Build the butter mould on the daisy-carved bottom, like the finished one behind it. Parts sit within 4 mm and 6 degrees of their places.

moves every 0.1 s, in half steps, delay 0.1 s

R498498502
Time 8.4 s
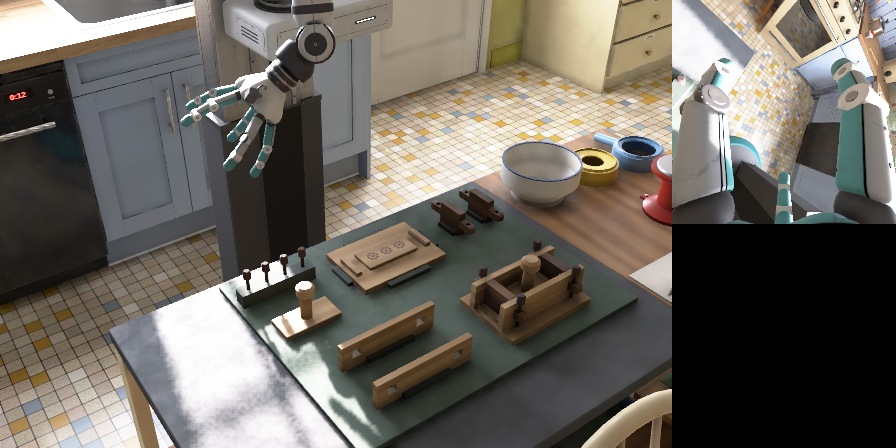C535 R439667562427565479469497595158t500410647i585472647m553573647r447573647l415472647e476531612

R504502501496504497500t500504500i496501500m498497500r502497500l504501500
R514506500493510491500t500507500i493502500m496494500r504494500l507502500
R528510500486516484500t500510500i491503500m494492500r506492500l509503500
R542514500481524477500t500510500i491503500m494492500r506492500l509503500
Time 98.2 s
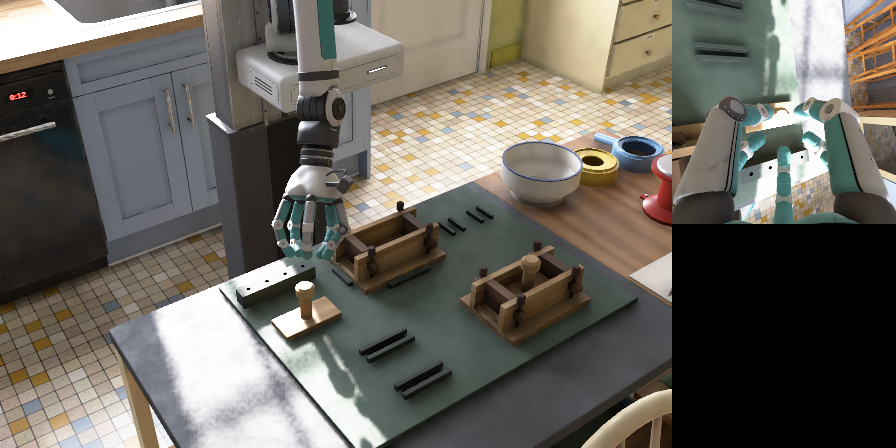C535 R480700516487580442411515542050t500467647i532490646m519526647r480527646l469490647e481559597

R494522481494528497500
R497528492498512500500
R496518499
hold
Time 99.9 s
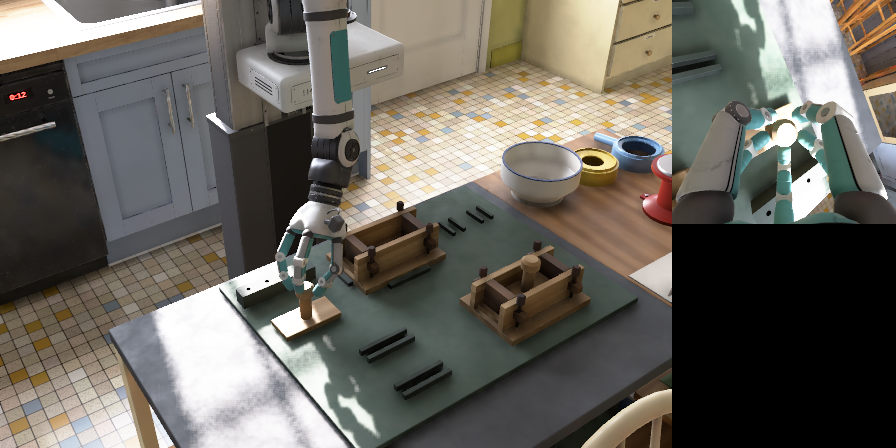C535 R478715512477579443421519558036t500475647i526492647m515520647r484522646l476492647e486571584

Rt500505500i495502500r503497500l501500499
R498498502t500499500i495502500r503497500
Rt500502499i498500499m497496498r502498499l504501498
Rt500505497i494501496m494492496r504494496l509503496
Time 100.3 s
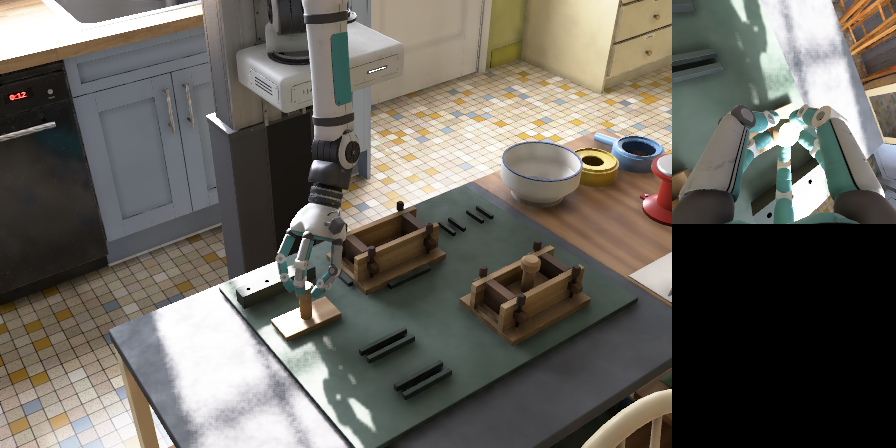C535 R478715512477579443421519558034t500476647i522493647m515521647r485520647l476493647e486571584

R500496502i495501497m495493498r503496497l508503498
R500482502m496494498l507502498
R500462502
R498436502r503496498
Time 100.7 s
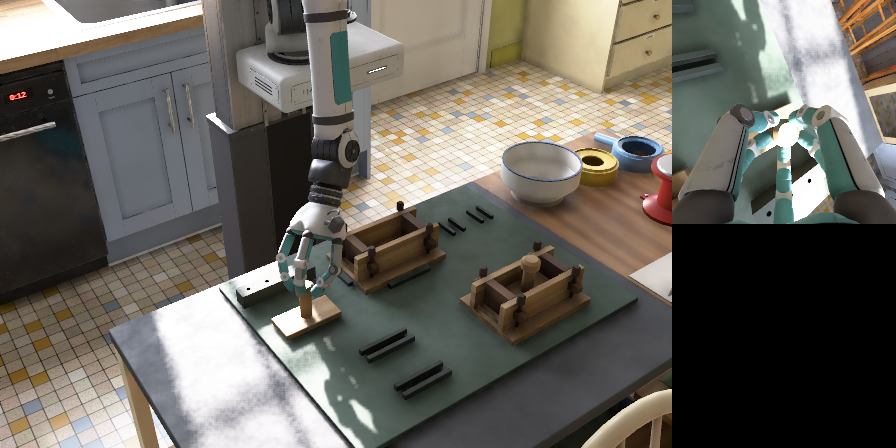C535 R479713512477579443421519558032t500477646i522493646m514520647r485520646l478493647e485568586

R501418506i495502498m496494497
R519416525502500498500i494502497m495493496r504495497l507503496
R538428545504500499500t500505498i493502497r504494497l508503496
R552446561504500501500t500506498
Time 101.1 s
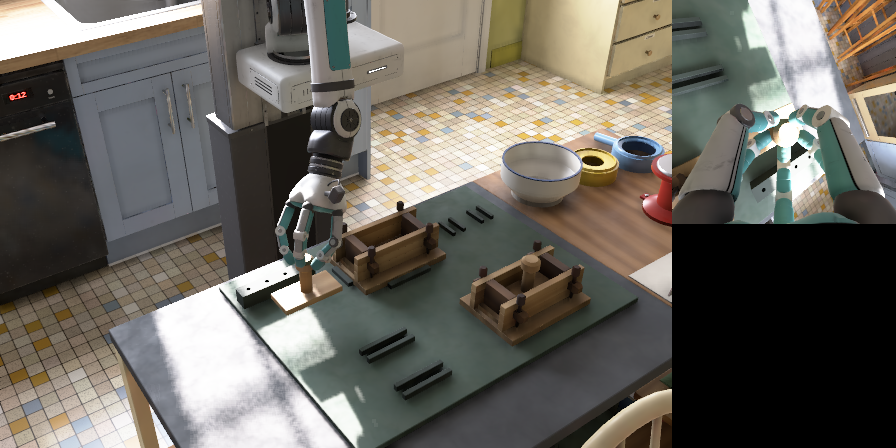C535 R481697516478579443421519558031t500477646i522493646m514519647r485520646l478493647e484557601

R561466571504500501500
R565480575506500501500
R564488577506502501500
R564490577506502499500
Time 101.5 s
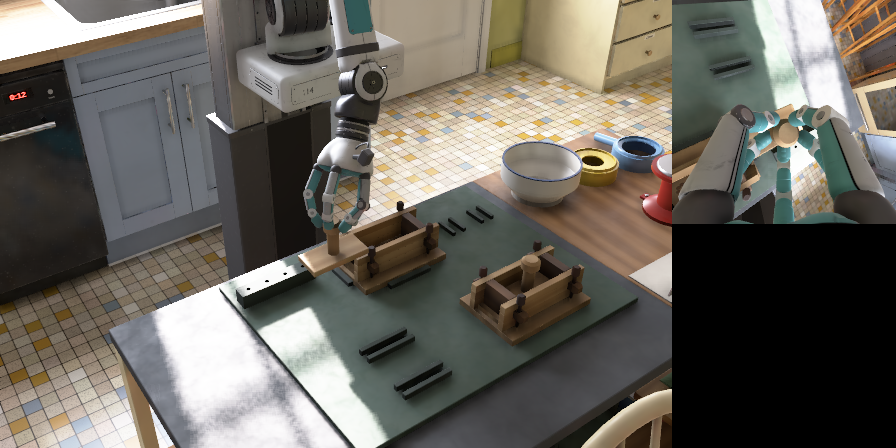C535 R495690531477581446421517558031t500478647i522493646m514519647r485520646l478493647e488551614

R564490577506500499500
R564490577506500499500
R562494577
R556508566504500499500
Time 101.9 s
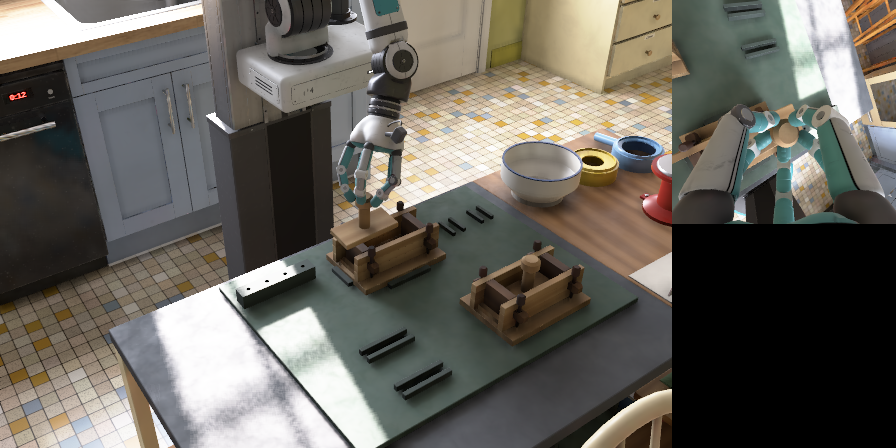C535 R508688546477583449421515559031t500478647i522493646m514519647r485520646l478493647e491549621

R544526552
R523534527504500501500
R505532507
R498520500
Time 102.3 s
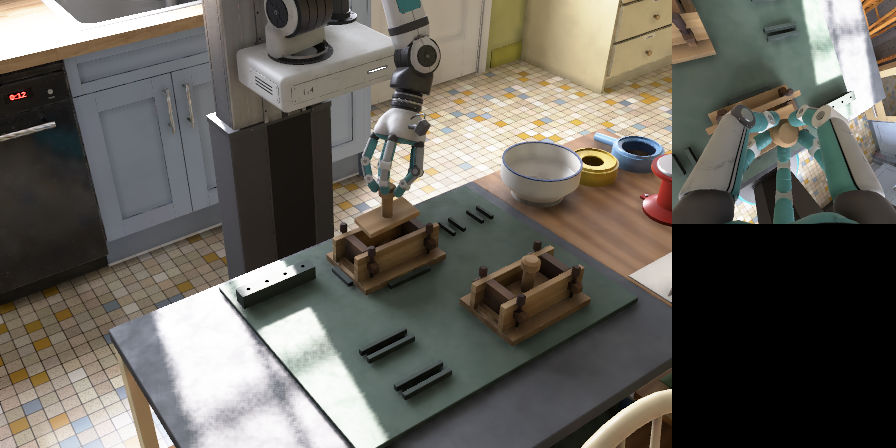C535 R518694557477584451421513560031t500478647i522493646m514519647r485520646l478493647e498551621

R496508499
hold
hold
hold
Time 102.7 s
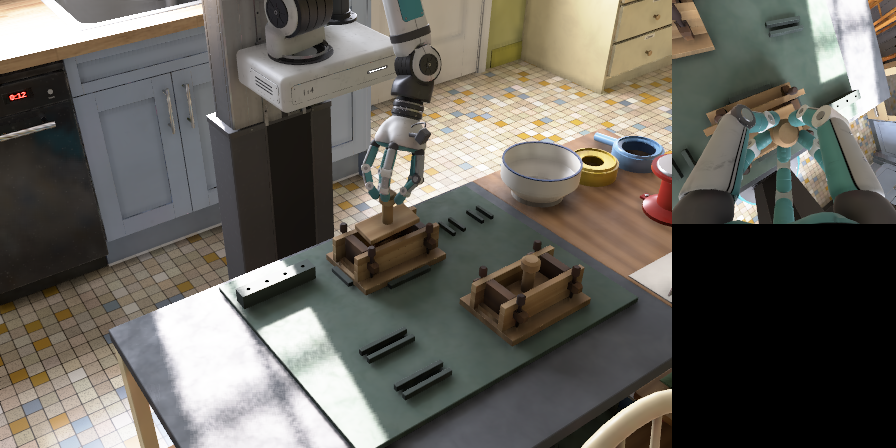C535 R518696557477584451421513560031t500478647i522493646m514519647r485520646l478493647e499552620

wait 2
R496502501498498500500
R496506501496496501500
R496508499
R496506497
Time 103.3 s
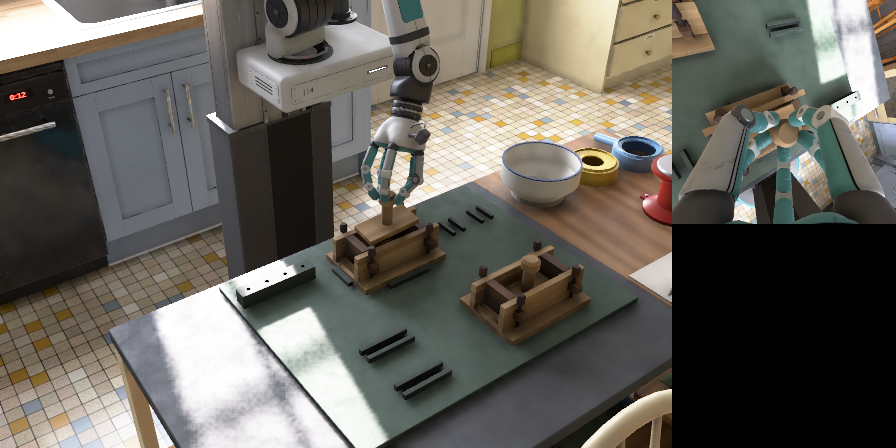C535 R517696557478584450420514558031t500478647i522493646m514519647r485520646l478493647e500552619

R496504497
R498504498496500499500
R498506502492500499500
R497508508490500501500
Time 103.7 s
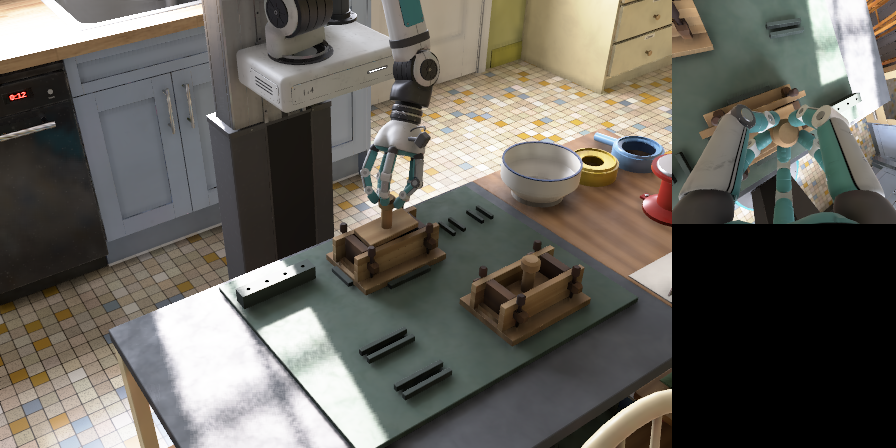C535 R517698556478582448420515558031t500478647i522493646m514519647r485520646l478493647e502554618

R496510512488500500500
R498514512488500500500
R499522508492500499500
R497528504
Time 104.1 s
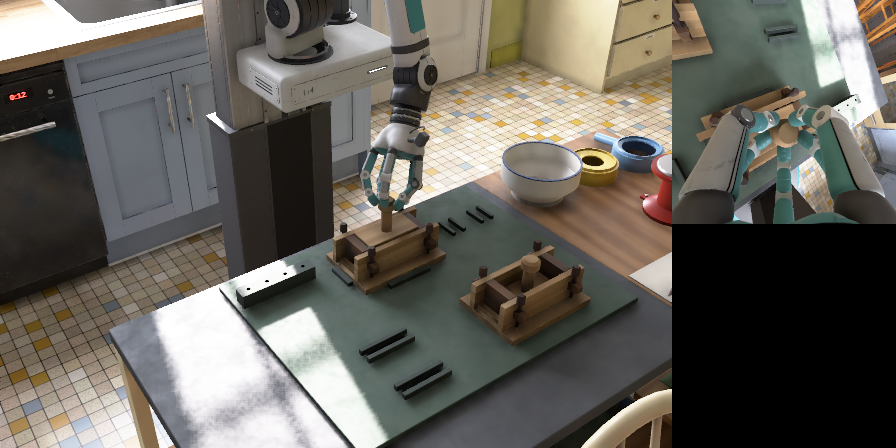C535 R517701558477578442420519557031t500478647i522493646m514519647r485520646l478493647e506556617

R496532499
R496530499
R498526500
R498518502t500505498i495502498m496494498r503496498l506502498
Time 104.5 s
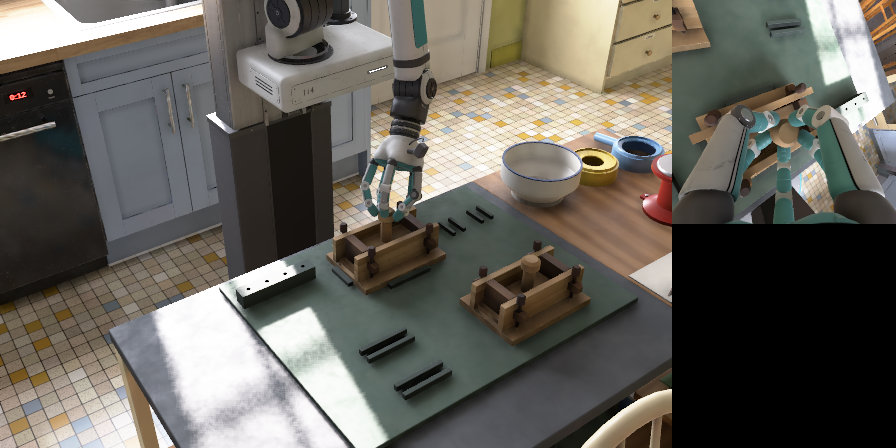C535 R517708558477577441420520557031t500478647i522493646m514519647r485520646l478493647e513561611

R498510502t500502499i498501499m499498499r501498499l502501499
Rt500499500i501500500m500501500r500501500l499500500
hold
Rt500499500m500501500r499501500
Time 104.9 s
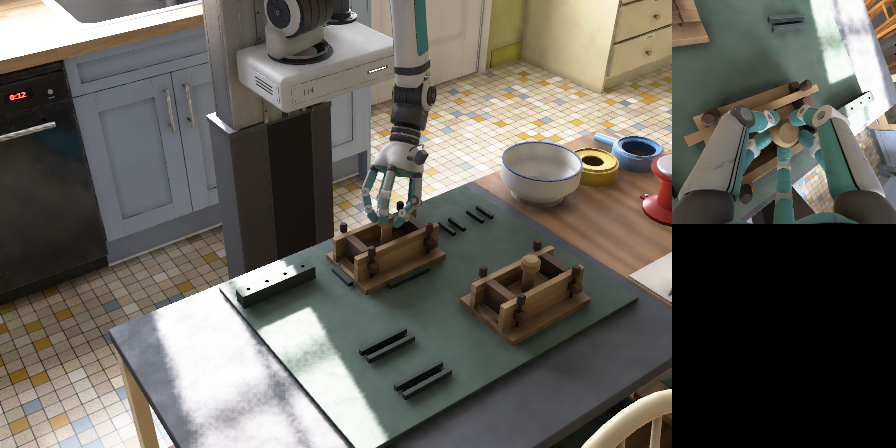C535 R517710558477577441420520556035t500476647i523493647m515521647r485521646l477493647e514562610

Rt500499500i501499500m501501500l499500500
Rt500497500i503499500m502502500r498502500l497499500
Rt500493500i507497500m504504499r496505500l494498500
Ri505498500m503503499
Rr498503500
Rm500501500r500500501
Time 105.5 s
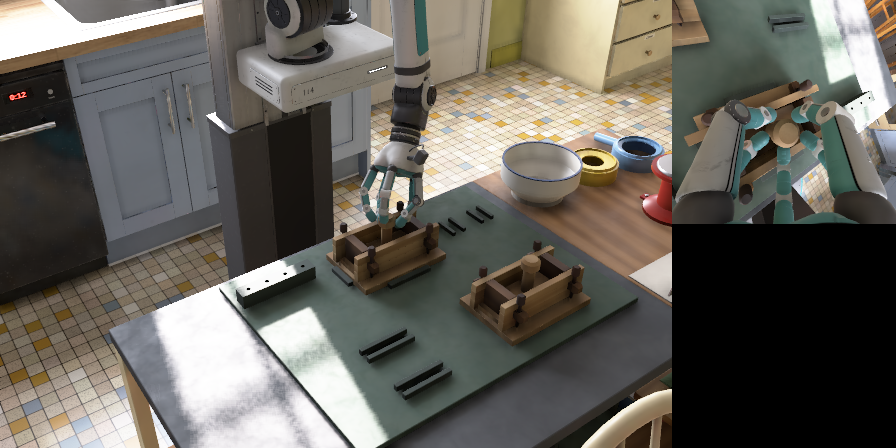C535 R517710558477577441420520556045t500470647i528491647m518524646r481525646l471491647e514563610

Ri501500500r501499500
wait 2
R496480499t500497500i503499500m502503500r498503500l497498500
R496458501t500496500i504499500l496498500
R499432506m502503500
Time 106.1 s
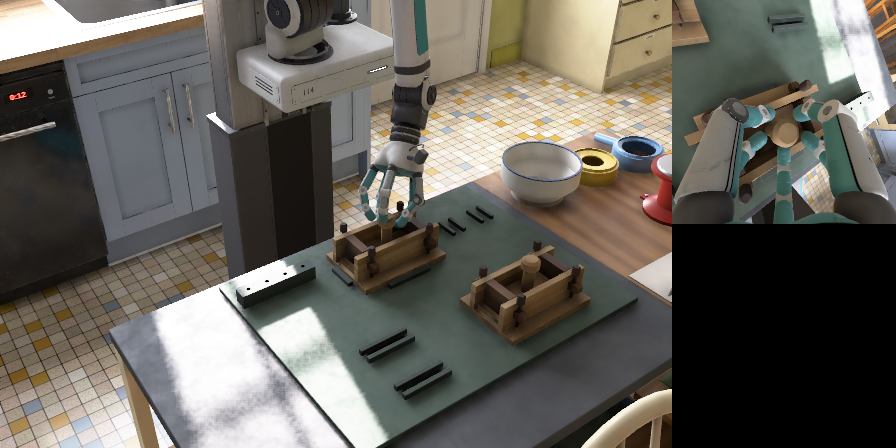C535 R517708558477577441420520556049t500467647i531490647m519526646r481526646l469490647e511559613

R506418513
R518418535
R531426555
R541438570
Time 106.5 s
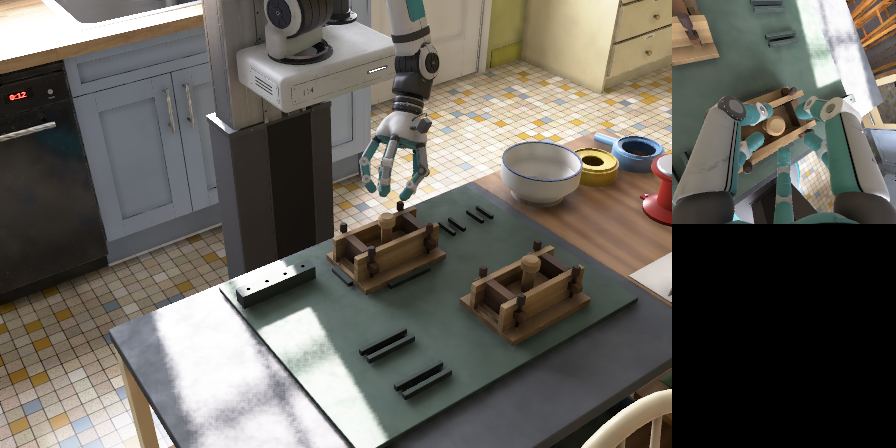C535 R520691563478577441420520556053t500465647i533489647m520528647r480528647l467489647e498549628

R546448577
R545456574
R540460566
R532470551
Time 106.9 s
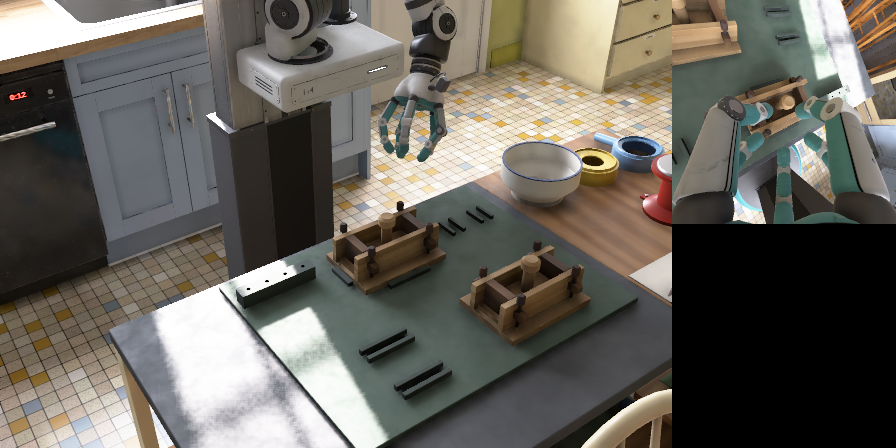C535 R530680579478577441420520556054t500465647i533489647m520528647r480528647l467489647e492546639

R522480535
R510490517
hold
hold
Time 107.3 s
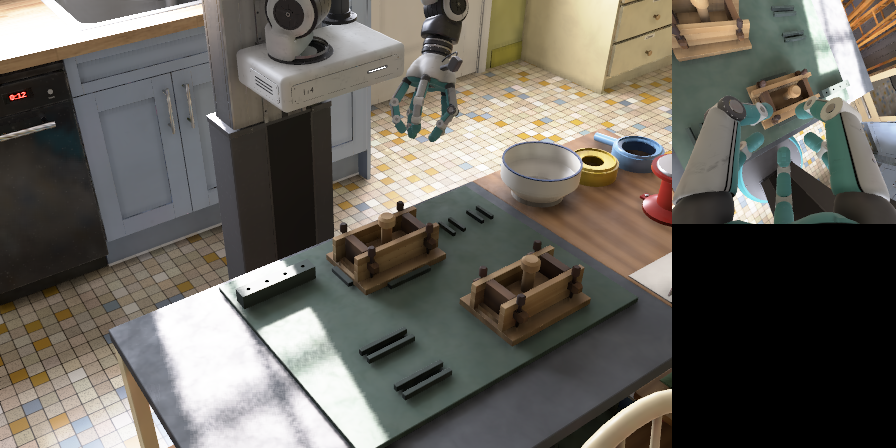C535 R535676586477577441420520556054t500465647i533489647m520528647r480528647l467489647e491546640

hold
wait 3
R496498497
hold
hold
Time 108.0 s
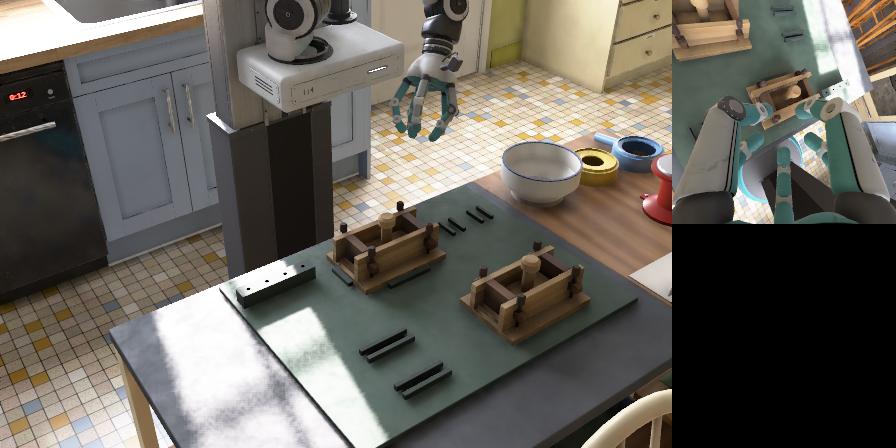C535 R534676585477577441420520556054t500465647i533489647m520528647r480528647l467489647e491546640

hold
hold
hold
hold
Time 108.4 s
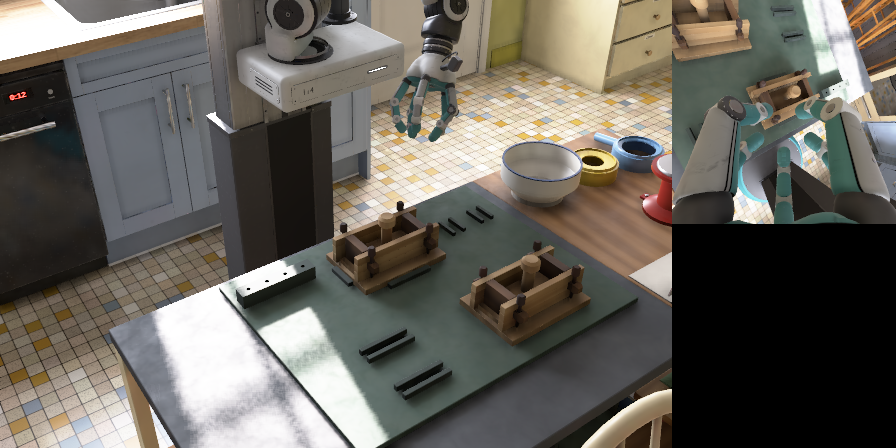C535 R534676585477577441420520556054t500465647i533489647m520528647r480528647l467489647e491546640

hold
hold
hold
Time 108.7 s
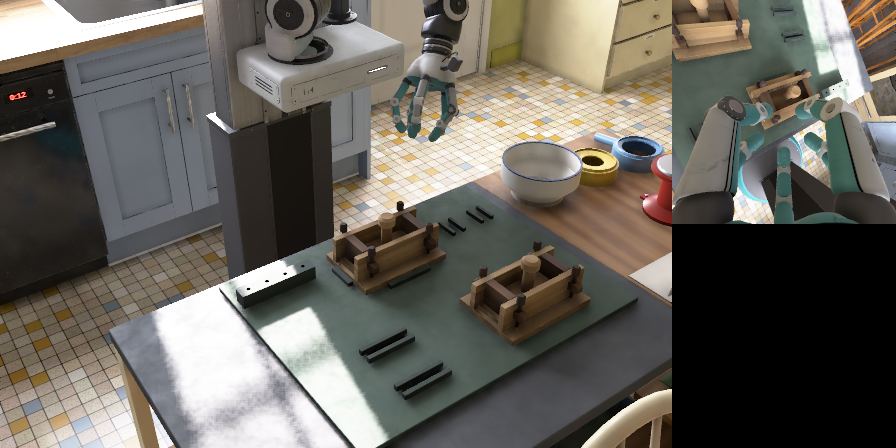C535 R534676585477577441420520556054t500465647i533489647m520528647r480528647l467489647e491546640

hold
hold
hold
hold
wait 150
done
